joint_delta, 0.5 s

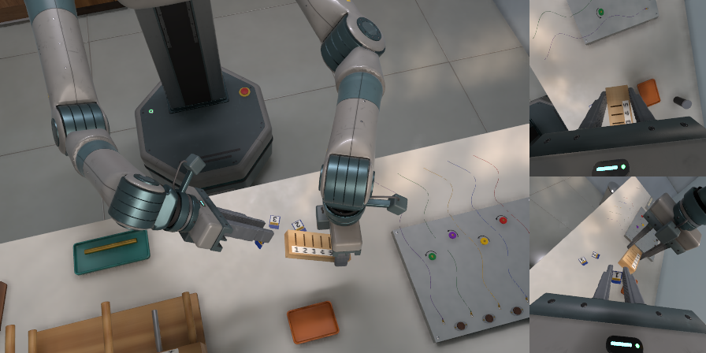R joints 64 1 -27 66 64 -90 101, 773 87 187, 12 71 -70, 84 30 45, 23. L joints 80 17 -58 52 -123 101 -76, 827 232 133, 13 6 -99, 97 -21 11, 49. Torso joints 655. Camera 1028 43 974, -42 9 -90, 24 97 -1

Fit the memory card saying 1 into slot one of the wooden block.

R472425627415547623668479 L498484508466498479532490
